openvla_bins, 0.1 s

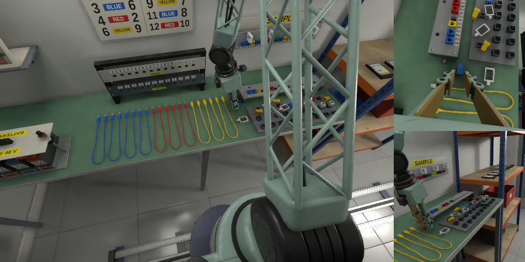R 194 -146 931, 30 46 84, 23 82 -53, 31. Base. Camera 1579, 0 -55 -84

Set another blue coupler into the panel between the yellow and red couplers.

128 128 128 128 130 127 18 128 128 128
